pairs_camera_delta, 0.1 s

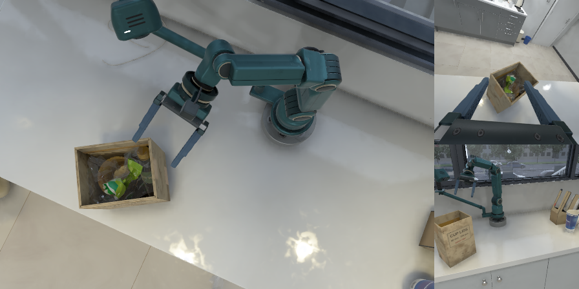R -119 8 845, -54 69 48, -82 -56 -12, 80. Camera 1187, -1 -16 -99

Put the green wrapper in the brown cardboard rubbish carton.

done
